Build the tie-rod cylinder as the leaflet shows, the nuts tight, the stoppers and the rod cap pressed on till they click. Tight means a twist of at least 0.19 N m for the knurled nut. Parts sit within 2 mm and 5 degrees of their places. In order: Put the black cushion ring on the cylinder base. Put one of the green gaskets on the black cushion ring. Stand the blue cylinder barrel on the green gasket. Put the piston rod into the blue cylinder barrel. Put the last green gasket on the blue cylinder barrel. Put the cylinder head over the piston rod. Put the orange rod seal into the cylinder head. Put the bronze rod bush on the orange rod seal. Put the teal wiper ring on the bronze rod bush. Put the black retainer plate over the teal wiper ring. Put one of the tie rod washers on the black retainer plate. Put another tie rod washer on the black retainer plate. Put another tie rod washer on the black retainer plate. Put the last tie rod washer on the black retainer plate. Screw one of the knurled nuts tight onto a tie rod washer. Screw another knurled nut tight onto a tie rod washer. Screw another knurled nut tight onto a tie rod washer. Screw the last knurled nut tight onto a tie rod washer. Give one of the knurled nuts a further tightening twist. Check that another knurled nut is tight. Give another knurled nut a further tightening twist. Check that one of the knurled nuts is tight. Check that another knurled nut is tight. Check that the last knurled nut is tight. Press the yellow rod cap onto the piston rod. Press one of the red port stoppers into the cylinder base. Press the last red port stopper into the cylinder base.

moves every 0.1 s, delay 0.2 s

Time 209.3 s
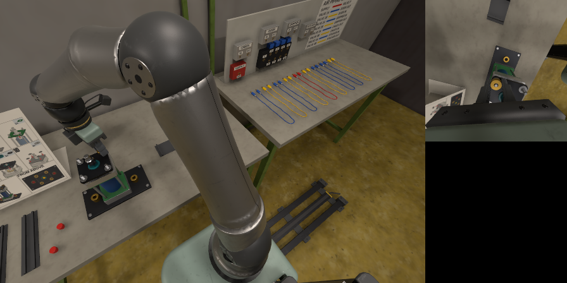C551 R413617339500600500575500434023e489523303

R500500500500556500500
R500500500500552500500
R500500500500532501500
R500500500500511501500
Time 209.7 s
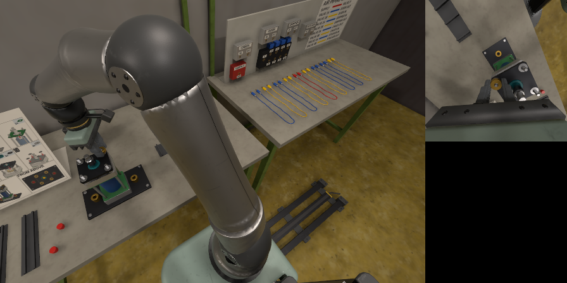C551 R413617339500600500501500400023e487523299

R500500500500502500500
hold
R500500500500500500515
R500500500500500500509
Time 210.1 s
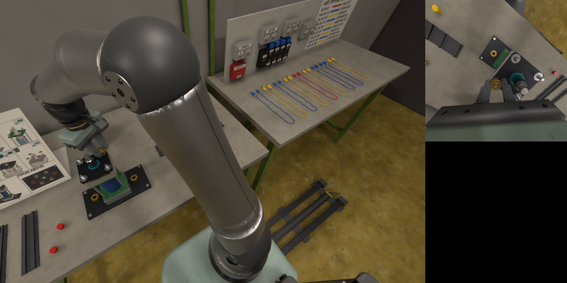C551 R413617339500600500472500404023e486523298

hold
hold
hold
hold
